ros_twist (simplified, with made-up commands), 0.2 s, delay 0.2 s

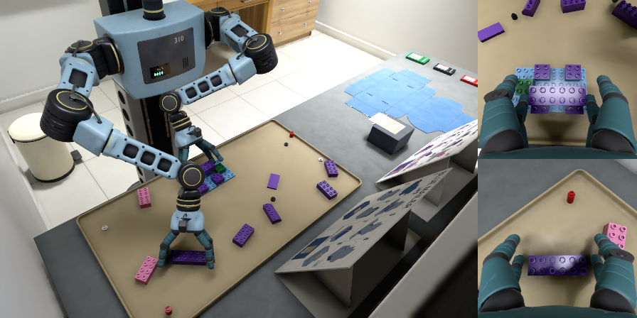R 610 -281 40, 48 -41 -78, -66 -76 0, 109, tips 19 -63 131, 19 63 131, -19 63 131, -19 -63 131. L 379 -73 64, 63 1 -78, 2 -100 0, 112, tips 19 66 131, 19 -66 131, -19 -55 136, -19 55 136. Base. Camera 988 -468 805, -53 48 -70, 64 77 4

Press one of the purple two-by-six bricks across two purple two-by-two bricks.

right_twist: {linear: {x: 0.000, y: 0.000, z: 0.000}, angular: {x: 0.00, y: 0.00, z: 0.00}}
right_gripper: {position: 0.109}
right_thumb: {thumb_x: 0.000, thumb_y: 0.000, thumb_z: 0.000}
right_index: {index_x: 0.000, index_y: 0.000, index_z: 0.000}
right_middle: {middle_x: 0.000, middle_y: 0.000, middle_z: 0.000}
right_ring: {ring_x: 0.000, ring_y: 0.000, ring_z: 0.000}
left_twist: {linear: {x: 0.000, y: 0.000, z: 0.000}, angular: {x: 0.00, y: 0.00, z: 0.00}}
left_gripper: {position: 0.112}
left_thumb: {thumb_x: 0.000, thumb_y: 0.000, thumb_z: 0.000}
left_index: {index_x: 0.000, index_y: 0.000, index_z: 0.000}
left_middle: {middle_x: 0.000, middle_y: -0.026, middle_z: -0.003}
left_ring: {ring_x: 0.000, ring_y: 0.022, ring_z: -0.004}
cmd_vel: {linear: {x: 0.000, y: 0.000}, angular: {z: 0.00}}
